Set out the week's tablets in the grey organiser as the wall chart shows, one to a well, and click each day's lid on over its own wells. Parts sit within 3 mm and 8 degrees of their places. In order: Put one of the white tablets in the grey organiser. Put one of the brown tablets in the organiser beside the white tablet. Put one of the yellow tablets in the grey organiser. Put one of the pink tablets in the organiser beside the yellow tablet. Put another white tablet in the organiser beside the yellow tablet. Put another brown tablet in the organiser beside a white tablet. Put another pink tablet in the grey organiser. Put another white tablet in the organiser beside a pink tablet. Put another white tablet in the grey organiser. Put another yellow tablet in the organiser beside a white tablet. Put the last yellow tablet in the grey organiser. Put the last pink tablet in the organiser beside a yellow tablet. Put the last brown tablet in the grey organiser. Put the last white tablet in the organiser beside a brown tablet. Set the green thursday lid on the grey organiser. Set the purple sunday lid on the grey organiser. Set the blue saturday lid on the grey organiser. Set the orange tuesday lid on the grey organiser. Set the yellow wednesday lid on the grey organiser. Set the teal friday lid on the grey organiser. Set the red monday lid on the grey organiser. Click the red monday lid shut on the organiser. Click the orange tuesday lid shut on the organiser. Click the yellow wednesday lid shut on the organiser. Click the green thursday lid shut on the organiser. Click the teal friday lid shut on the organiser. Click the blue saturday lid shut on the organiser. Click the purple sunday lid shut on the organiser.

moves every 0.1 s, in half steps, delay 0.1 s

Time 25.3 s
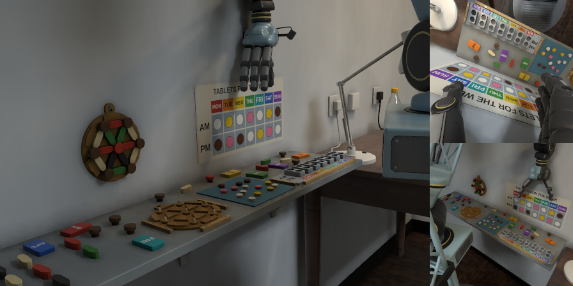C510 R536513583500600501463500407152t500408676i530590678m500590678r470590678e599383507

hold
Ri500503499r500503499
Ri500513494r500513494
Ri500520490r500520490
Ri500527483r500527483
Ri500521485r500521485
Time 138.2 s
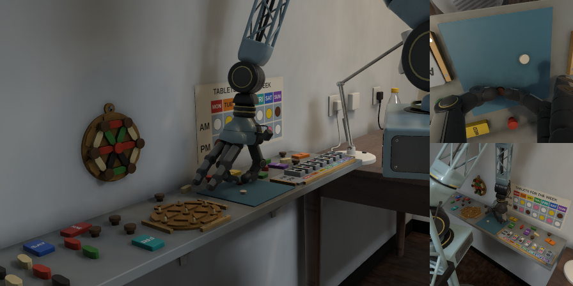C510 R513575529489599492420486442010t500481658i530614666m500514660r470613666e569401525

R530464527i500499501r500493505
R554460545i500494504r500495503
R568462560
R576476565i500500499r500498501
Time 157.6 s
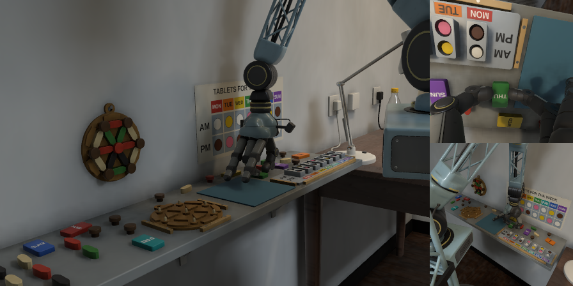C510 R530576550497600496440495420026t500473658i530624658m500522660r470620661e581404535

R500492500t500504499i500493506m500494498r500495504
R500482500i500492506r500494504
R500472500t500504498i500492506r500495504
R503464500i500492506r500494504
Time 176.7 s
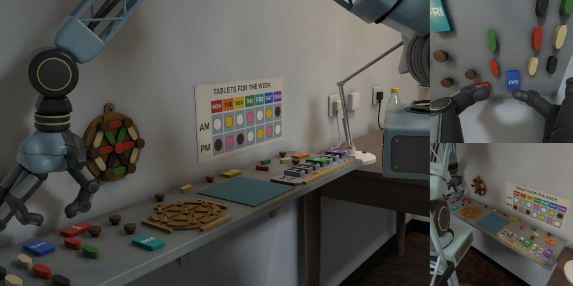C510 R418567439488599507428496431042t500466658i530625657m500531661r470625657e511424462

R479512487
hold
hold
hold
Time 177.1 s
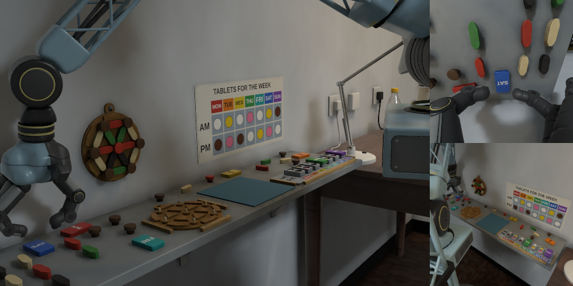C510 R415568438487599507428495431042t500466658i530625656m500531661r470625657e510426460

R496522499497500497500
R493542496496500496500
R494542497496500496500
R499522499
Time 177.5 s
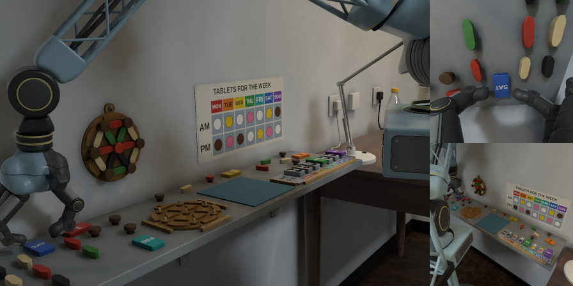C510 R414575437490599504428495431042t500466658i530625656m500531661r470625657e506432461

hold
R500502500
hold
hold
Rt500503500m500498500
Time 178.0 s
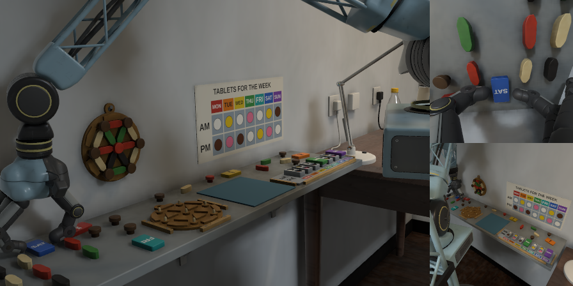C510 R414576437489599504428495431042t500466658i530625656m500531661r470625657e506432461

Rt500506500m500494500
hold
Rt500505500m500494500
Rm500494500
Rt500503500m500494500
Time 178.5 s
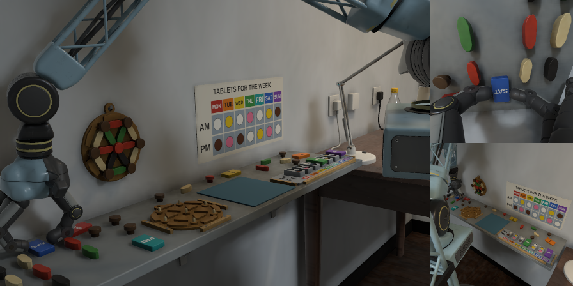C510 R414576437489599504428495431029t500472658i530625656m500524660r470625657e506432461

Rt500503499m500494499
Rt500500498i500499501m500497498
Rt500502498i500494505m500495497r500496503
Ri500493506m500495497r500492506
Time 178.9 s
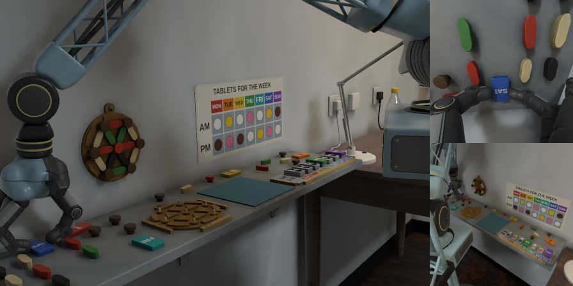C510 R414576437489599504428495431027t500472659i530625657m500522661r470625657e506432461

R500498500t500504499i500492506m500494498r500493506
R500492500i500492506r500492506
R503482503i500492506r500492506
R517470511i500492505r500492506
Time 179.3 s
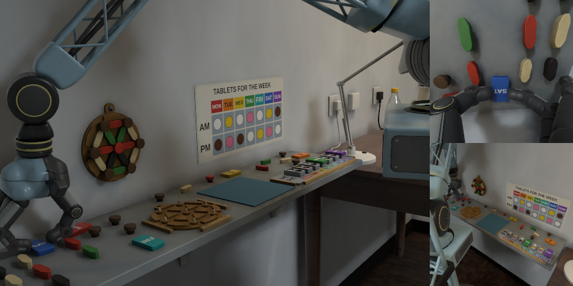C510 R414575437489599504428495431026t500472658i530616664m500522660r470616664e506432462

R534462523i500492505r500492505
R558458538i500492505
R575458550i500493504
R585470557i500494503r500496502e555438541
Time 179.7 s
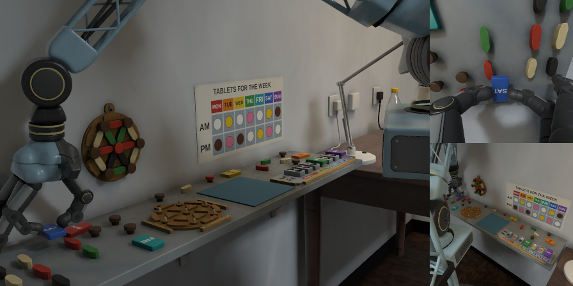C510 R423567443489599504428495431026t500472658i530605671m500522661r470606671e515419466

R585488560i500496502r500495502
R582500560
R582500557499498499500
R582500560
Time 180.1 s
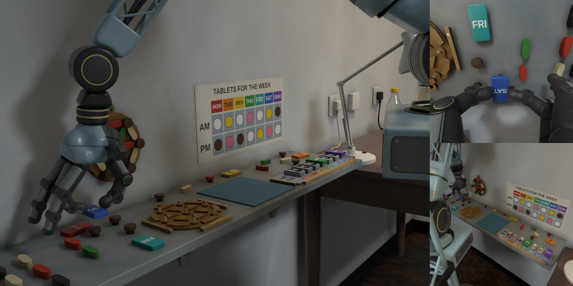C510 R441564455488599504428494431026t500472658i530600673m500521661r470600673e525409474

R582500562
R580500561
R582498560501498499500
R580498561
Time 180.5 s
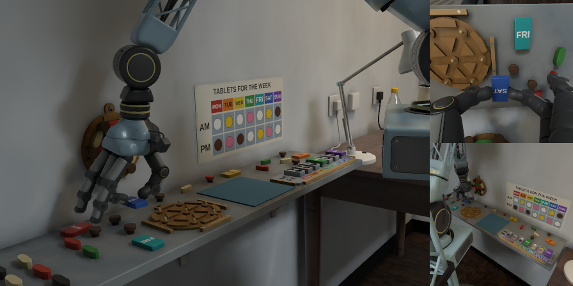C510 R458564468488599503429494430026t500472658i530600674m500521661r470600673e535402480

R579500560
R578500561
R579500562499498499500
R579500562
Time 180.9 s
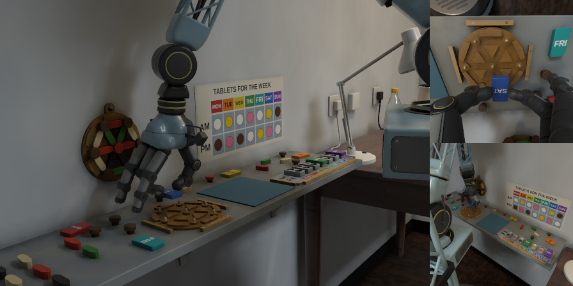C510 R475564481488599504430494429026t500472658i530600674m500521661r470600673e544396486

R578500564
R578500561501498499500
R576500562
R576500562
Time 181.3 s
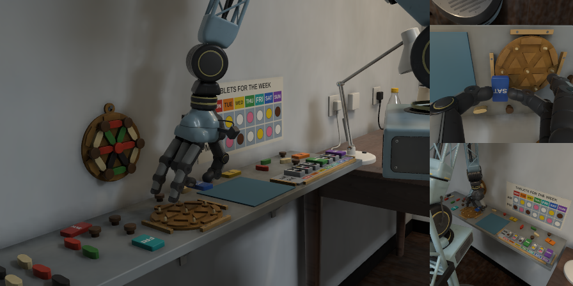C510 R492564494488599503431494428026t500472658i530600674m500521661r470600673e554392492

R575500564
R575498564500498500500
R575500564
R575500564
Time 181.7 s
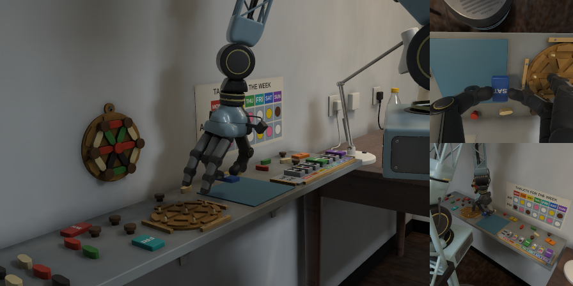C510 R506564506488599503431494427026t500472658i530600674m500521661r470600673e562390498

R575500564500498497500
R572500564
R571500565
R569500564500498500500e554496534
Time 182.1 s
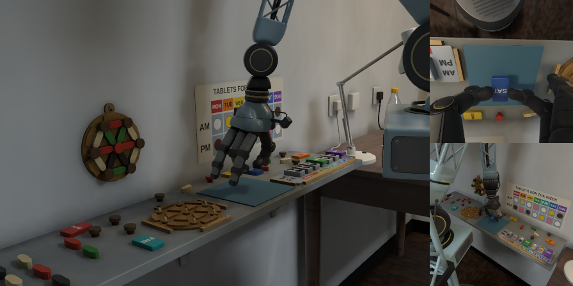C510 R524564522489599503432495426026t500472658i530600674m500521661r470600673e576389509

R571500565e549496527
R572500567e545496520
R572500567e544498519
R571498565501498499500e542500517
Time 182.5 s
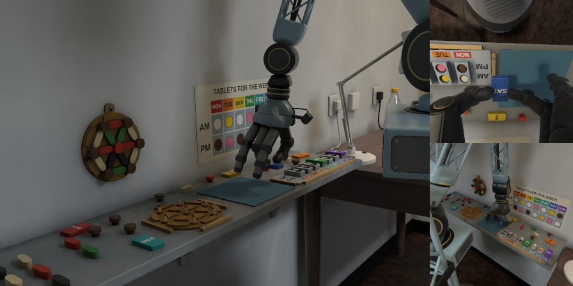C510 R539564536489599503433494426026t500472658i530600674m500521661r470600673e587389515

R568500565e547502521
R566500567e555506527
R568500568500500500500e561508530
R569500570e564508530
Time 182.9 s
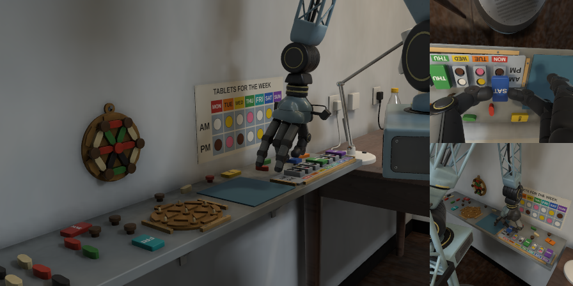C510 R554564550489599503434495425026t500472658i530600674m500521661r470600673e600390521

R569500570500498500500e564510527
R568500571
R568500568
R566500569
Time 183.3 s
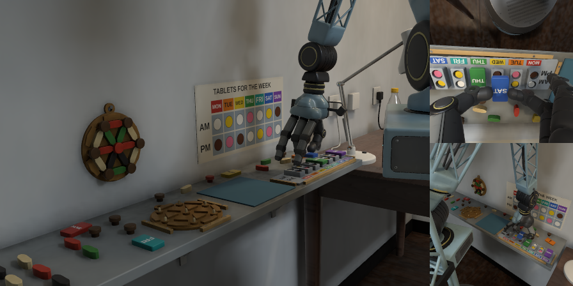C510 R567564564489599502435494424026t500472658i530600674m500521661r470600673e610392525

R566500572
R565502571
R562502568
R548510554501498499500
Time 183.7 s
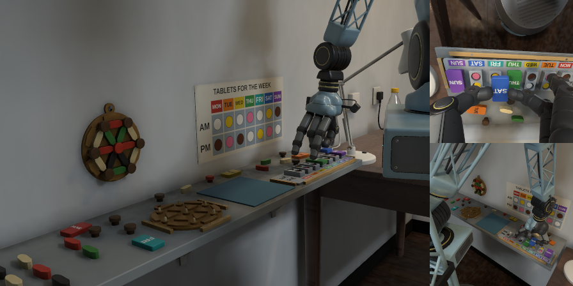C510 R583565581489599502435494424026t500472658i530600674m500521661r470600673e626397531

R532518538
R515516521
hold
hold
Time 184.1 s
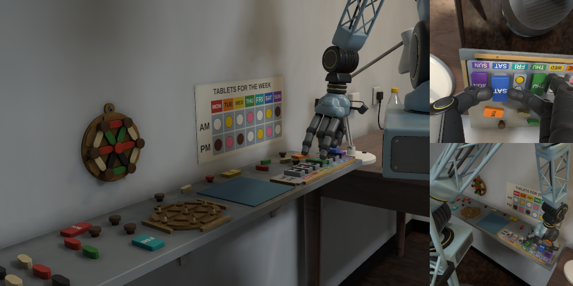C510 R589567588489599502436495424026t500472658i530600674m500521661r470600673e629400535

hold
R500500500
R500500500
R499502499501502501500t500503499i500501500m500495498r500501500
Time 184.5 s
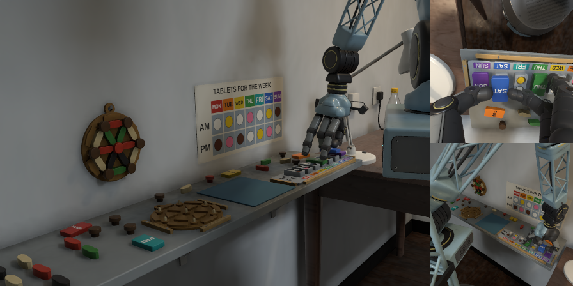C510 R589567588489599503436495424026t500472658i530600674m500521661r470600673e628400535

R497508497504506499500t500502499i500504498m500496498r500503499
R497512497506508497500i500506497m500497498r500506497
R496512499i500508496r500507496
R499510499501502499500t500501499i500508495m500497499r500508495
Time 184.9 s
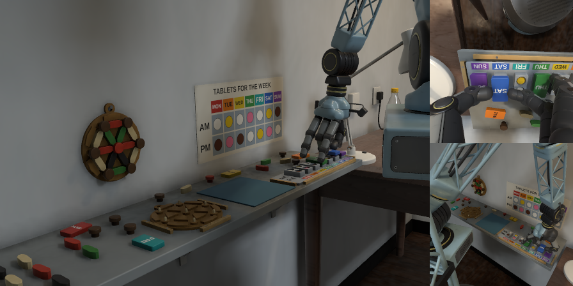C510 R588569587490599506433498426026t500472659i530607670m500521660r470606671e625400535

R501508499i500506496r500507495
R499504499i500505496m500498499r500506496
Ri500505497r500505497
Rt500502499i500504497m500498499r500504497
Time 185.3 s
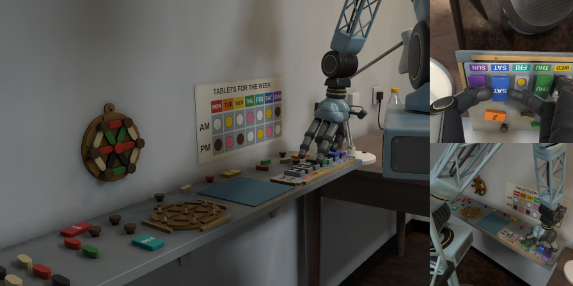C510 R588570587491599506432498426026t500472658i530615665m500521660r470614665e624400536

Ri500502498r500503498
Ri500503497
Rt500501500i500505496m500499500
Rt500501500i500502499r500498501
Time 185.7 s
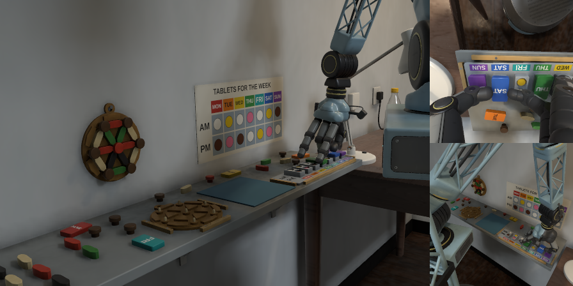C510 R588570587491599506432498426026t500472658i530614666m500521660r470617663e624400536

Rt500499500i500502498m500501500
hold
Rt500498500m500502500
Rt500496500i500504497m500506500r500505497
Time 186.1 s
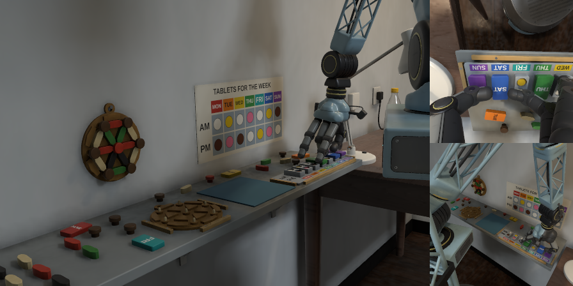C510 R588570587491599506432498426028t500471658i530616664m500522660r470615664e623400536

Rt500493500i500507495m500509500r500507495
Rt500495500i500507495r500506495
Rt500498500i500504496r500504496
Rr500503497
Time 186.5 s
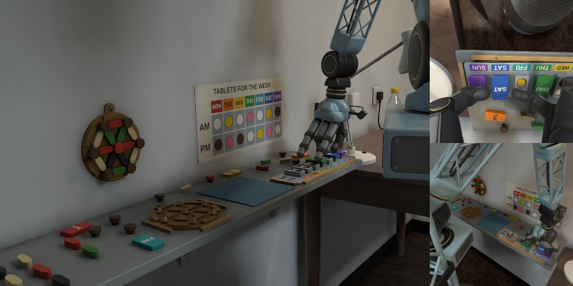C510 R588570587491599506432498426041t500466658i530622659m500531660r470622659e623400536

R500496500i500502498
R500486500r500502499
R500476500i500501499
R500468500
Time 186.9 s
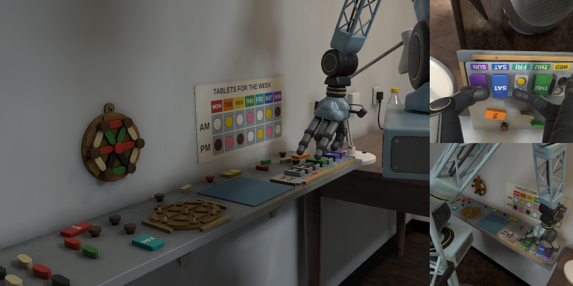C510 R588568587491599506432498426042t500466658i530624657m500531660r470625656e624399534

R500464500
R500462500
R500468500
R500484500
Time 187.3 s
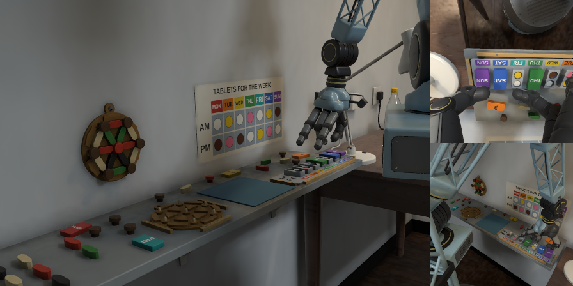C510 R588560587491599506432498426042t500466658i530624657m500531660r470625657e626395528

hold
hold
hold
Rt500499501m500502501
Rt500490510m500512510
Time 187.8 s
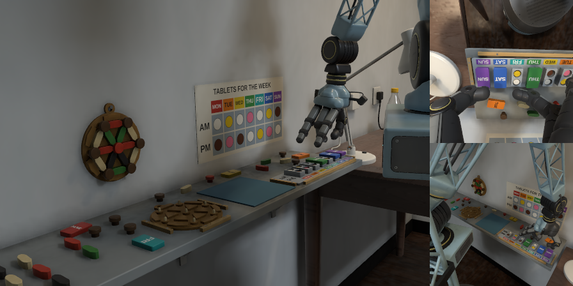C510 R588560587491599506432498426042t500466658i530624657m500531660r470625657e626394528

Rt500469519m500532518
Rt500456518m500547516
Rt500456508m500540507
Rt500469500
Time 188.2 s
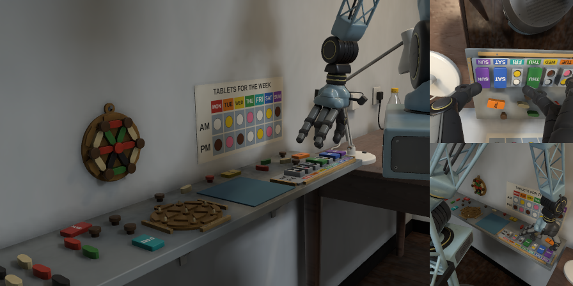C510 R588560587491599506432498426118t500431679i530624657m500572680r470625657e626394528

Rt500483497m500512499
Rm500507499
hold
Rt500502500m500497500
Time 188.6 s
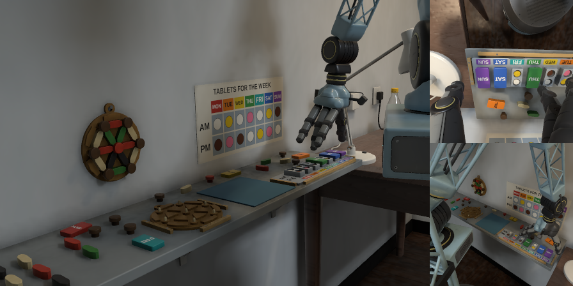C510 R588560587491599506432498426152t500408676i530624657m500590678r470625657e626394528

R497500503t500506500m500493500
R493502507500502500500t500509500m500490500
R490504510499502499500t500510499m500490499
R489504511499502499500t500509499m500490499
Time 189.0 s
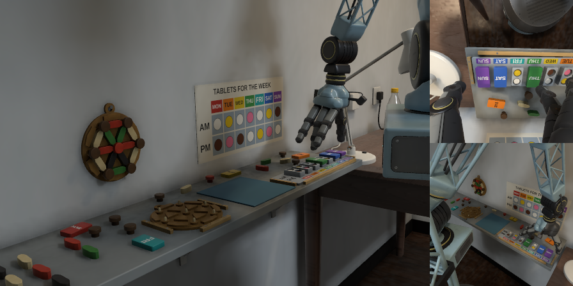C510 R587560588491599506432498427142t500416677i530624657m500581679r470625657e625395529

R487504513499504499500t500508499m500490499
R487504516500504497500t500507500m500490500
R487504516500502497500t500507500m500490500
R487504513499502499500t500507500m500489501
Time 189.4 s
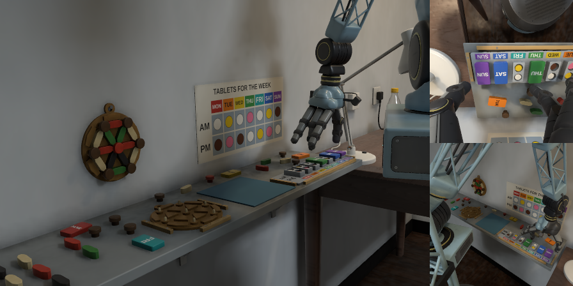C510 R585561591493600506430499429119t500425676i530624657m500568678r470625657e622397532

R489504514499504499500t500508499m500489500
R489504514499504499500t500508500m500489500
R487504513499502499500t500508500m500489500
R489504514499502499500t500508500m500490500
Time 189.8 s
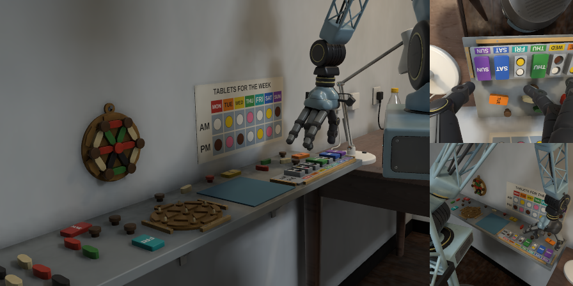C510 R582562594494600504428498430097t500434676i530624657m500555678r470625657e620399534

R489504514500504497500t500509500m500495500
R487504513500504497500t500509500m500496500
R486502514499502499500t500510500
R489502514499502499500t500509500
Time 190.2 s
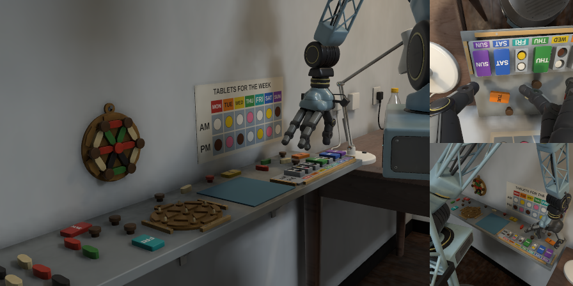C510 R580563597495600504427499432080t500444676i530624657m500547678r470625657e617400537

R487504513499502499500t500503500i500499501m500491499r500499501
R487504513499504499500i500501500m500499500r500499500
R489504514499504499500t500502500r500499500
R489502514499504499500t500503500r500501499
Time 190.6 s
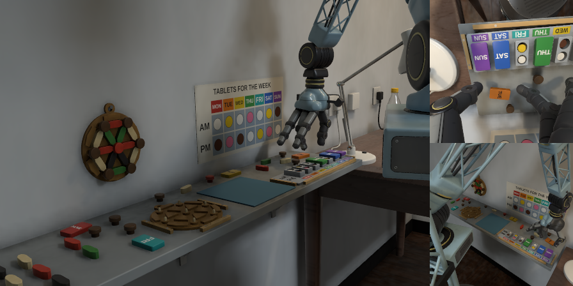C510 R577564600496600502425499434071t500449676i530625657m500543678r470623658e615402539

R486500514499502499500m500502500
R487500513499502499500
R489502514500504497500
R489500514500504497500
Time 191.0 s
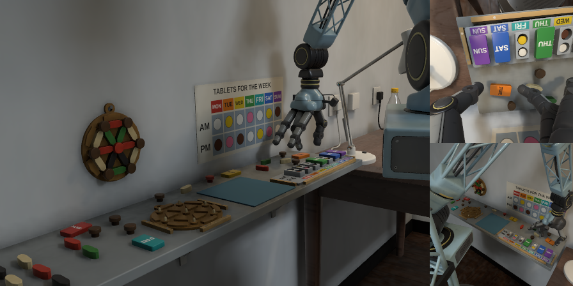C510 R575564603497600501424499435071t500451676i530625656m500545678r470625656e612404541

R487500513499502499500
R489498514499502499500
R489500514499504499500
R489504511
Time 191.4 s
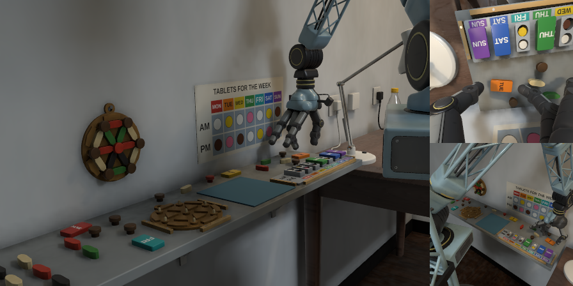C510 R572564606499600501423500437071t500451676i530625656m500545678r470625657e610406543

R491510508499502499500
R494512506
R497508503
hold
